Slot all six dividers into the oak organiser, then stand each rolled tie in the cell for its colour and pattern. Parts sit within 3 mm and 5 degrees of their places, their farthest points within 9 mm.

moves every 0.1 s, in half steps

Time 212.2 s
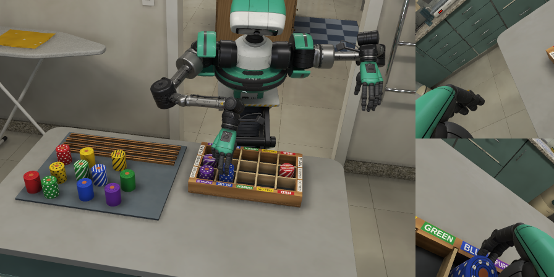C533 R519739568499600500467500406045t515515624i524576625m506576625r490543556l478542551e459705641 L641689609500600500500500600096t515512623i521394624m504394625r487393622l472396602e679683697

R499530502
R499514502
hold
R500498500
hold
Rt501510499i499495500m500495499
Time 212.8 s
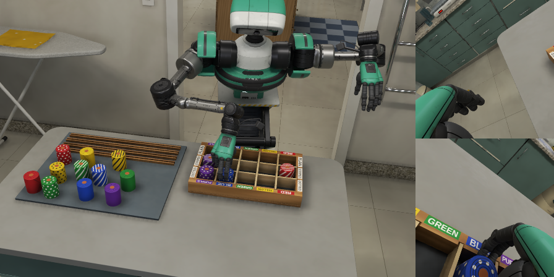C533 R519743568499600500467500406046t515515624i524576625m506576625r490543556l478542551e459706642 L641689609500600500500500600096t515512623i521394624m504394625r487393622l472396602e679683697

Rt500503500i500498500m500498500
R500496500t500499500i500501500m500501500
Rt500499500i500501500m500501500
Rt500499500i500502500m500502500
Rt500498500i500503500m500503500
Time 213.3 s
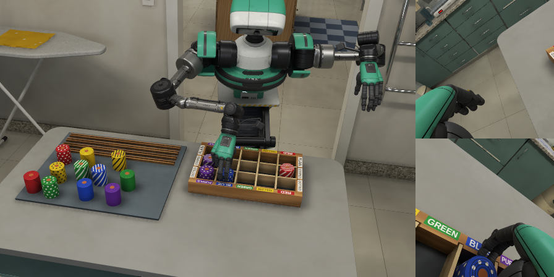C533 R519743568499600500467500406049t515513624i524578625m506578626r490543556l478542551e459706642 L641689609500600500500500600096t515512623i521394624m504394625r487393622l472396602e679683697

R500496500t500494500i500506500m500506500r500499501l500499501
R500480500t500490500i500511500m500511500r500499502l501497503
R494460500t500492500r500498506l500499504
R466450499500496500500r500499504l501498504
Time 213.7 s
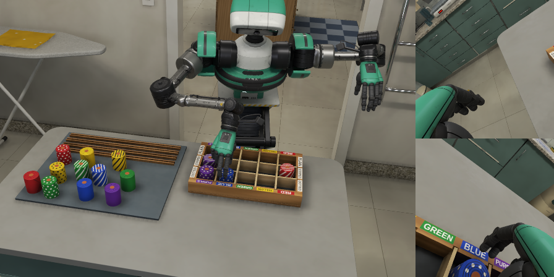C533 R519739568499600500467500406067t515505624i524587626m506588626r490542558l478540553e459704641 L641689609500600500500500600096t515512623i521394624m504394625r487393622l472396602e679683697

R434454497500490500500t500499500i499502500r500498504l500499505
R408472496500486500500r500499505
R398490497500486500500l500500503e431486553
R394498496501486498500l501500502
